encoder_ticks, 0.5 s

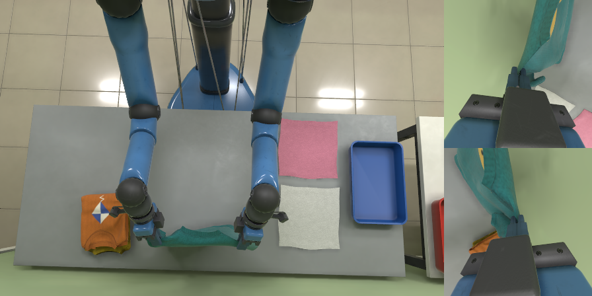R joints -5 33 98 7 -92 -87, 706 -130 392, 60 19 -78, 79 2 62, 3. L joints -5 33 97 9 -92 -82, 708 128 392, 60 -20 -77, -80 -6 -60, 6. Torso joints 787. Base. Camera 600 58 1452, -17 0 -99, -3 100 1
1989,2423,3160,2133,999,1063,3,1992,2427,3152,2146,1004,1115,6,787,0,0,2048

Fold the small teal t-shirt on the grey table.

1995,2516,3033,2137,1037,1053,2,1996,2519,3022,2149,1045,1104,4,787,0,0,2048
